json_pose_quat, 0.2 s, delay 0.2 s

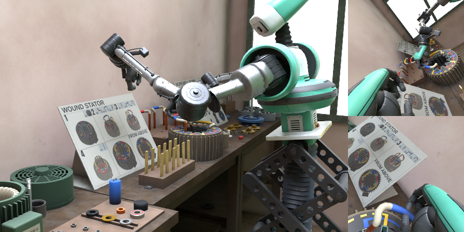R 491 47 900, 20 16 -97, 84 48 25, 1, tips 18 35 106, 19 56 108, 6 45 62, -10 43 55, -22 42 50. L 513 313 1061, 6 -28 -96, -16 94 -29, 13, tips 18 -27 106, 17 -67 108, 6 -43 74, -10 -40 66, -22 -39 60. Base. Camera -332 1619 1250, 46 -87 -18, -88 -47 1
{"right": {"position": [0.491, 0.047, 0.900], "rotation": [0.045, 0.496, 0.859, 0.121], "gripper": 0.001, "thumb": [0.018, 0.035, 0.106], "index": [0.019, 0.056, 0.108], "middle": [0.006, 0.045, 0.062], "ring": [-0.010, 0.043, 0.055], "little": [-0.022, 0.042, 0.050]}, "left": {"position": [0.513, 0.313, 1.061], "rotation": [0.016, -0.084, 0.986, -0.144], "gripper": 0.013, "thumb": [0.018, -0.027, 0.106], "index": [0.017, -0.067, 0.108], "middle": [0.006, -0.043, 0.074], "ring": [-0.010, -0.040, 0.066], "little": [-0.022, -0.039, 0.060]}, "base": [0.000, 0.000, 0.000]}

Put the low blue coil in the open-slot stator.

{"right": {"position": [0.492, 0.047, 0.869], "gripper": 0.000, "thumb": [0.018, 0.037, 0.105], "index": [0.019, 0.054, 0.107], "middle": [0.006, 0.045, 0.063], "ring": [-0.011, 0.044, 0.055]}, "left": {"index": [0.017, -0.067, 0.107], "ring": [-0.010, -0.040, 0.065], "little": [-0.021, -0.039, 0.059]}}
